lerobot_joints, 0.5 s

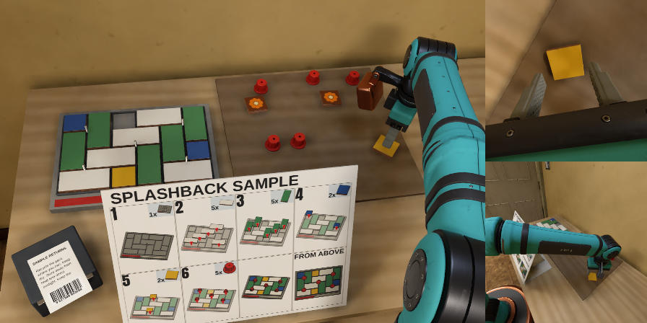R joints 33 11 97 0 72 -73, 643 -377 65, 0 0 -100, -65 76 0, 57. Base. Camera 111 231 884, 54 -24 -81, -32 -95 6
{"j1.pos": 32.9, "j2.pos": 10.6, "j3.pos": 97.1, "j4.pos": -0.2, "j5.pos": 72.1, "j6.pos": -73.1, "grip.pos": 52, "forward.pos": 0.0, "left.pos": 0.0, "turn_left.pos": 0.0}

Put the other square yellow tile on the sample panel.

{"j1.pos": 32.8, "j2.pos": 11.3, "j3.pos": 99.2, "j4.pos": -0.1, "j5.pos": 69.4, "j6.pos": -70.7, "grip.pos": 52, "forward.pos": 0.0, "left.pos": -0.1, "turn_left.pos": 0.0}
